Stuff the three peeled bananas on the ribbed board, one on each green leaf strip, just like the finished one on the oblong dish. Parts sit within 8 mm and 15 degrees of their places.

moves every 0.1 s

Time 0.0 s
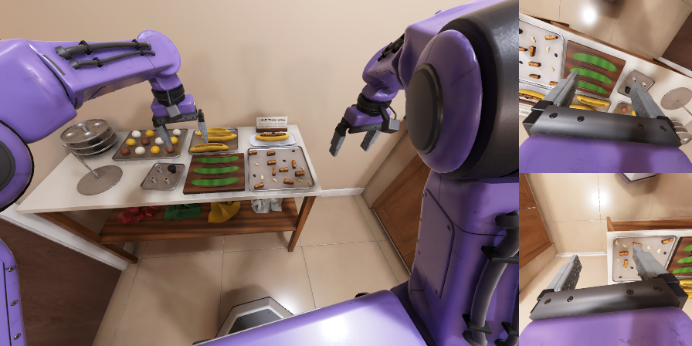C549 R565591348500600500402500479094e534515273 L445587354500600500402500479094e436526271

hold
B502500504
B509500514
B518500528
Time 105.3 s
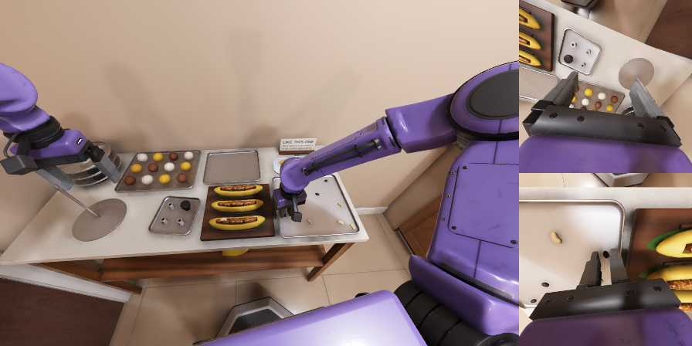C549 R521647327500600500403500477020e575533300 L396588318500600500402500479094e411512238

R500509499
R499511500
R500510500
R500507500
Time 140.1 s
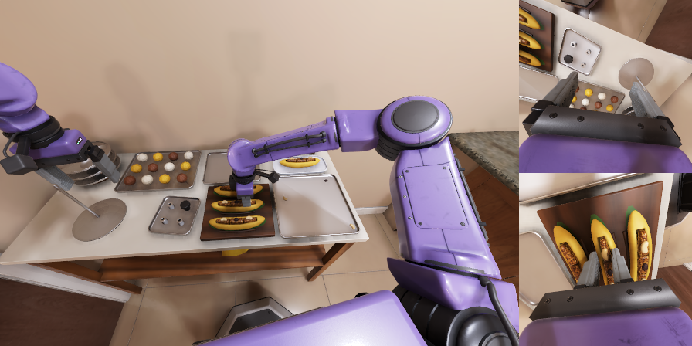C549 R487636334500600500505500400026e562549313 L396588318500600500402500479094e411512238

hold
R500493500
R501487500
R501486500500499500500
R503490500500496500500
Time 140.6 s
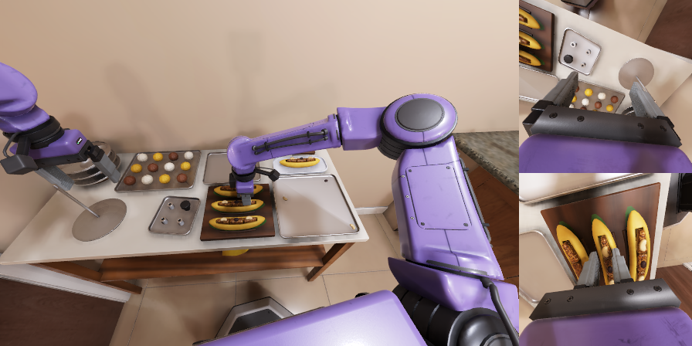C549 R487633334500600500505500400026e563547313 L396588318500600500402500479094e411512238

R508495502500486500500
R514498505500475500497e519511503
R521499507500462500500e527517504
R526500509500453500500e532521503
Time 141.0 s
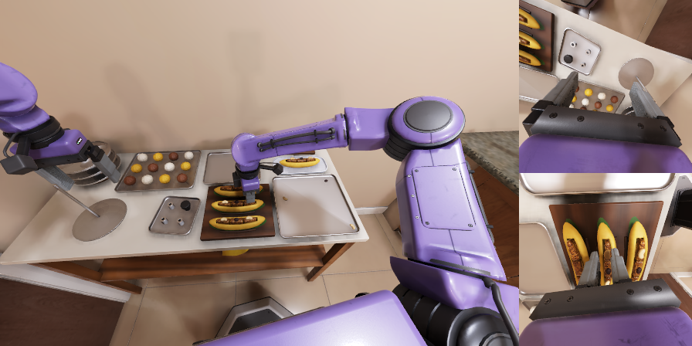C549 R491632335500600500526500403023e568550313 L396588318500600500402500479094e411512238

R530500509500446500500e534521501
R532500510500443500500e534522499
R532500510501442500500e534521497
R532501510501442500500e532522496
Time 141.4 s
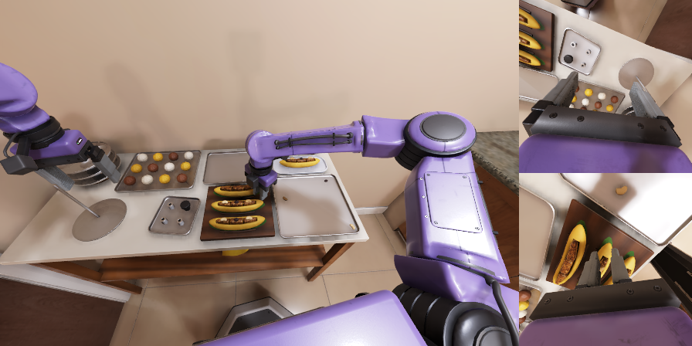C549 R500632338499600500576501435023e578556313 L396588318500600500402500479094e411512238

R532501510501442500500e530522495
R532500510500442499500e528520494
R532501510500441499500e527521493
R532503510500441499500
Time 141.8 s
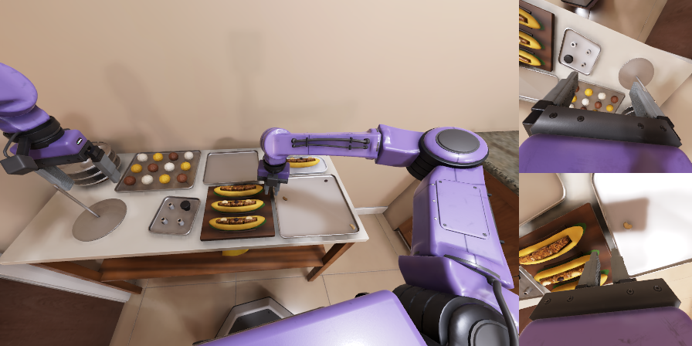C549 R510632341499600500600501492023e588563311 L396588318500600500402500479094e411512238

R532511510501442500500
R531519510501444500500
R527530509501450500500
R523537507500459499500e515527494
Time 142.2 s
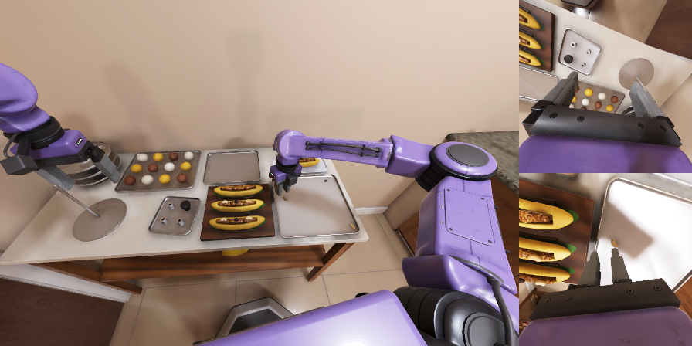C549 R520637344499600500586500551023e595570308 L396589318500600500402500479094e411512238

R515534505500472500500
R509526503500483500500
R504515501
hold
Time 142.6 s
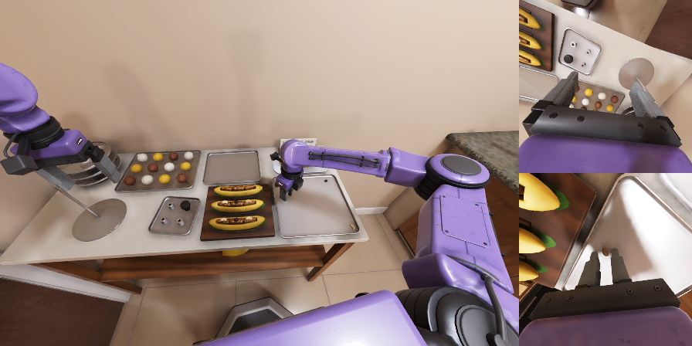C549 R524646345499600500570501571023e597576307 L396589318500600500402500479094e411512238

hold
hold
R500500500
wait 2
R499501501500499499500
R498504501500498499500
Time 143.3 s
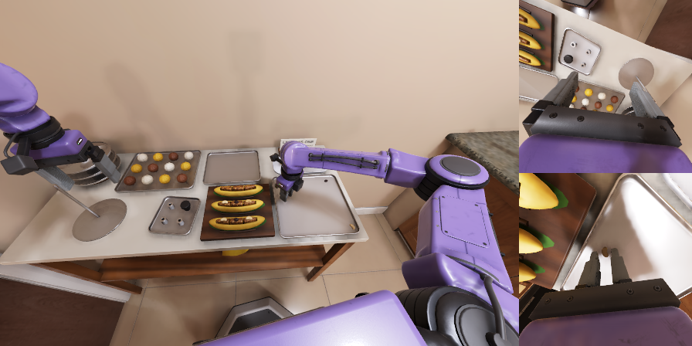C549 R524647345500600500570500572023e597576307 L396589318500600500402500479094e411512238

R498507501
R499509500
R500510500
R500508500
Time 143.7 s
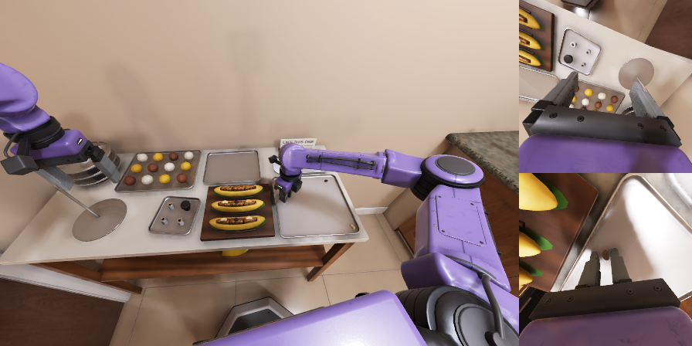C549 R523649345500600500568500573023e596577308 L396589318500600500402500479094e411512238

hold
R500502500
hold
R501500500500500500487
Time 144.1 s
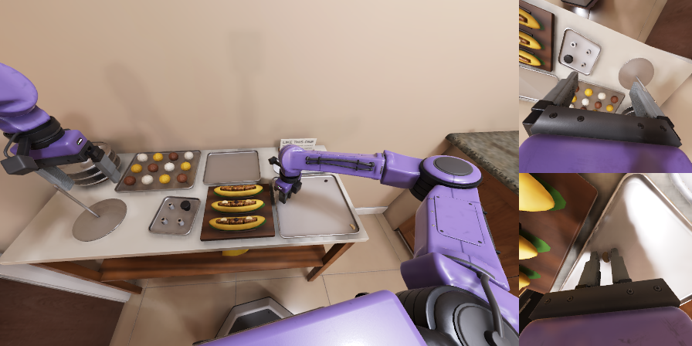C549 R523650345500600500568500573023e596578308 L396589318500600500402500479094e411512238

hold
R500500500
hold
hold
hold
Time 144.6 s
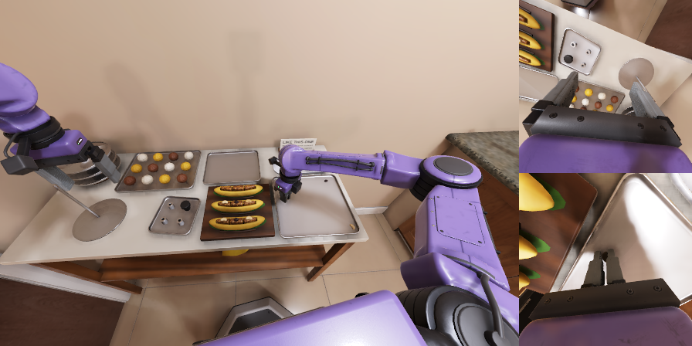C549 R523650345500600500568500573011e596578308 L396589318500600500402500479094e411512238

R500492500
R498482500500503500500
R492468500500510500500
R484458501500519500500
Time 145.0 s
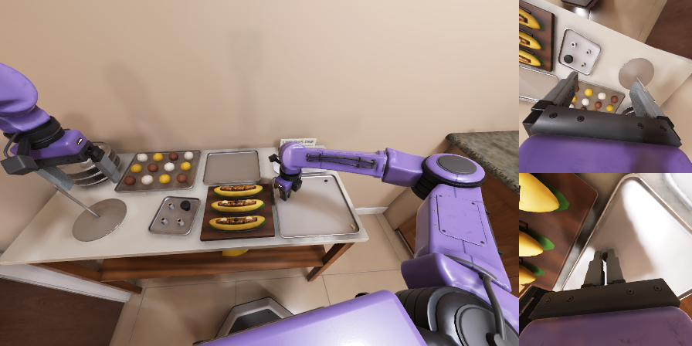C549 R523646345500600500570500571011e596576308 L396589318500600500402500479094e411512238

R474457501500531500500e481477509
R465464502500542500500
R458477502500550500500
R455488503500554500500
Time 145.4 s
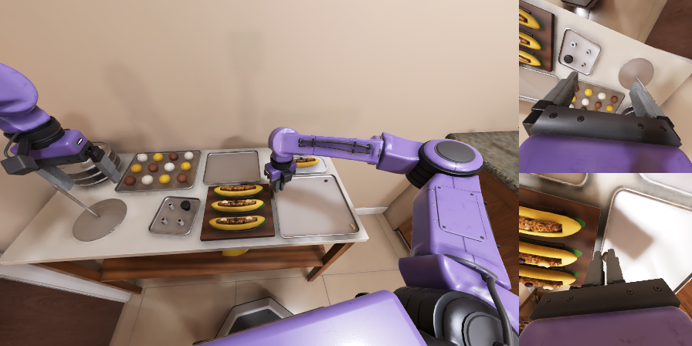C549 R513634346500600500592500539011e589568311 L396589318500600500402500479094e411512238

R453495503500556500500e456482514
R454498503500556500500e455485512
R453500503500557501500
R454500503501557501500
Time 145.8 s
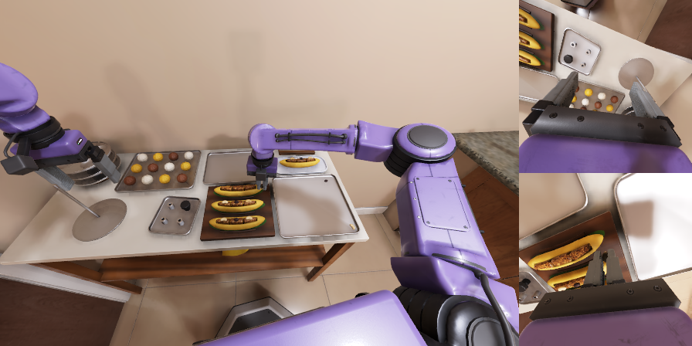C549 R499633347501600500598499479011e575562316 L396589318500600500402500479094e411512238

R453500503501557501500
R453499503501557500500e451485501
R453499503500556500500e450490500
R454500503500556501500e450492498
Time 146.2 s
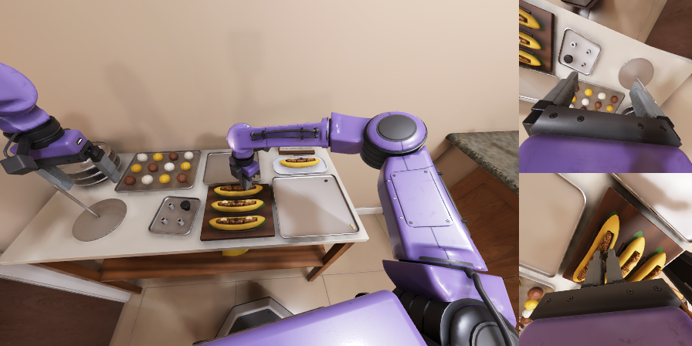C549 R484633348500600500567500426011e559557317 L396588318500600500402500479094e411512238

R457500503500553501500e452493495
R460500503500549501500e456494493
R469499502500539500500e464498494
R477499502500528500500
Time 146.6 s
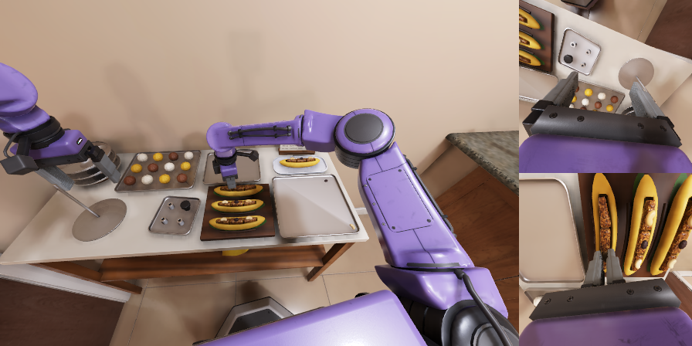C549 R471633349500600500519500402011e545555315 L396588318500600500402500479094e411512238

R488500501501516500500
hold
hold
hold
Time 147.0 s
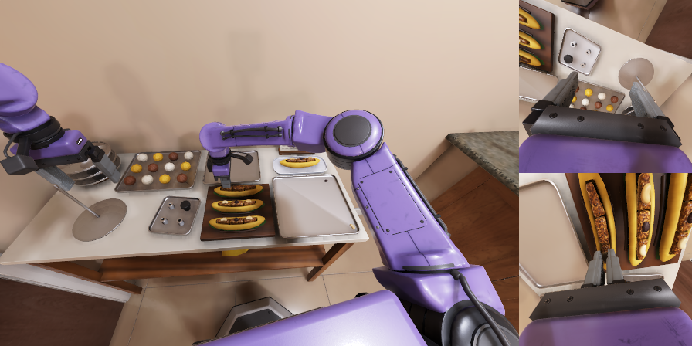C549 R468633350500600501505501400011e541555314 L396589318500600500402500479094e411512238

hold
R499503500499500501500
R499506500
R500507500
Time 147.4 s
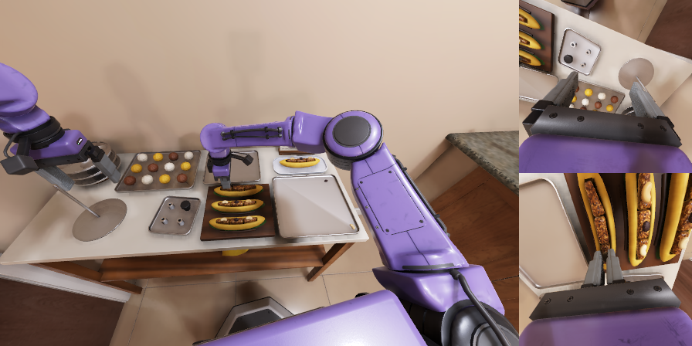C549 R468634350500600500505500400011e541556315 L396589318500600500402500479094e411512238

R500507500
R500505500500499500500
R500503500500499500515
hold
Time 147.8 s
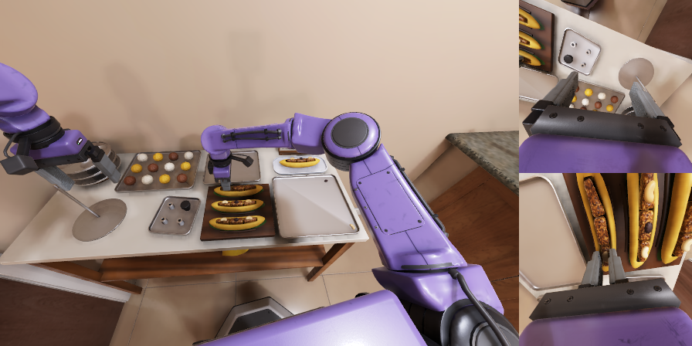C549 R468636350499600500506500400026e541557315 L396589318500600500402500479094e411512238

hold
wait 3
R500493499
R500487499
R502486500
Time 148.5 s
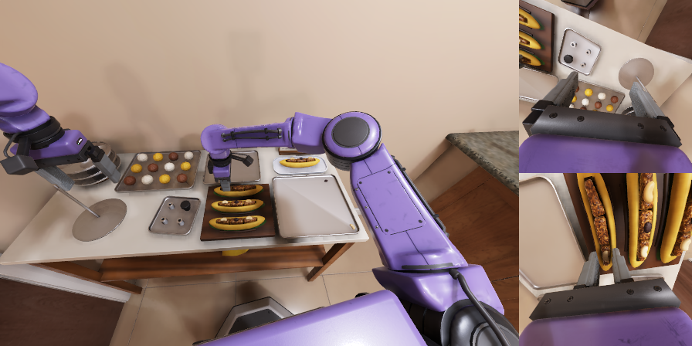C549 R468635350499600500506500400026e541556315 L396589318500600500402500479094e411512238

R506490501
R518495503500499500500
R533498506500497500494
R554499510500495500500e548494504
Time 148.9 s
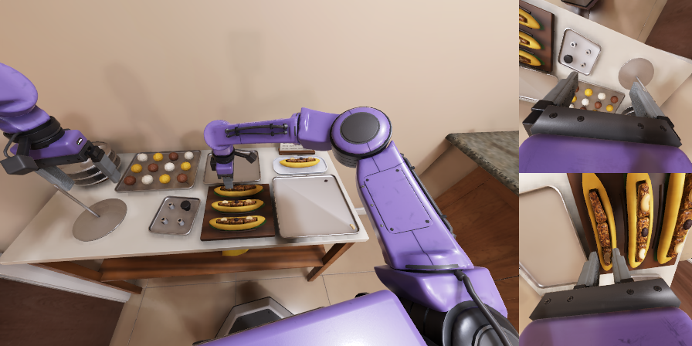C549 R472632350499600500507500400021e545554315 L396589318500600500402500479094e412512238

R572500513500493500500e563495502
R583500515500492500500e572499499
R588500515500492499500e574501493
R590500515500491499500
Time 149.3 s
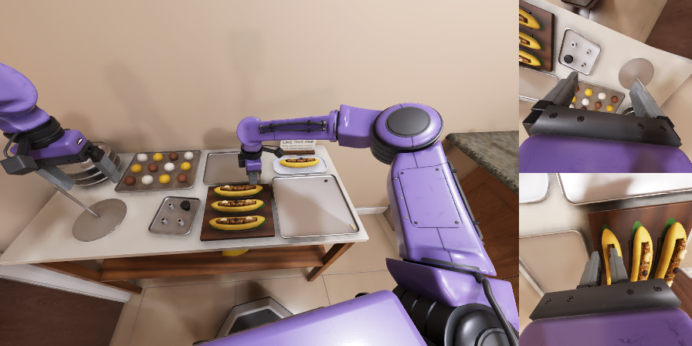C549 R495632355499600500514500401020e566553314 L396589318500600500402500479094e411512238

R590500515499491499500
R591500516499491499500e567509479
R591500516500492499500e563514477
R591501516500492499500
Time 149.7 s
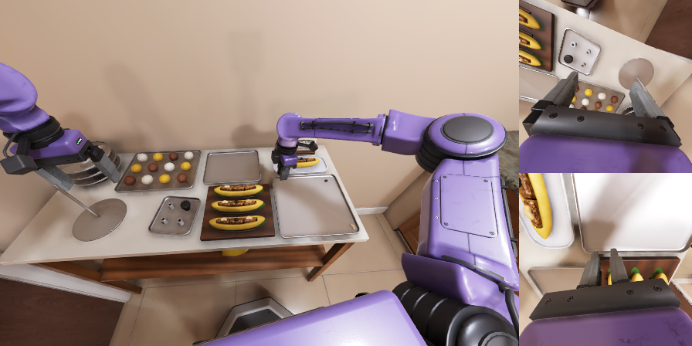C549 R524632359499600500524500403020e587555308 L396588318500600500402500479094e411512238

R591502516500492499500
R590509515500491499500
R588518515500491499500
R579529514500492499500e532525479
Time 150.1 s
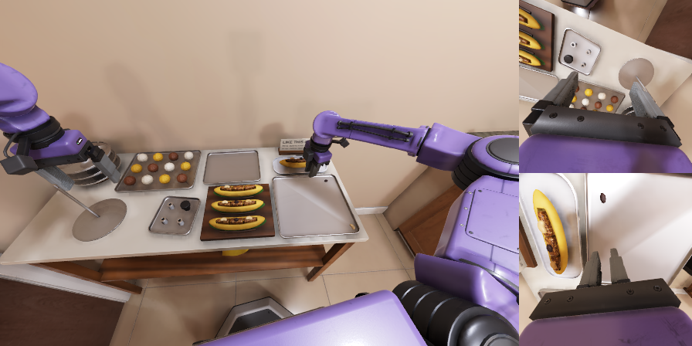C549 R552634364499600500533500405020e603561300 L396588318500600500402500479094e411512238

R567537512500494499500
R546535507
R527527504500498499500
R512516502
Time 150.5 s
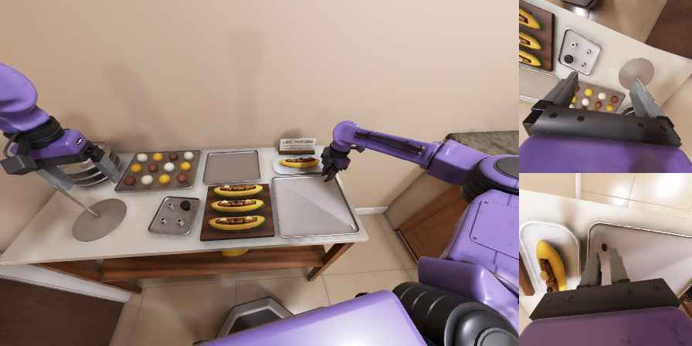C549 R569644367500600500538500407020e609567296 L396588318500600500402500479094e411512238

hold
hold
hold
hold
R499501501500502501500
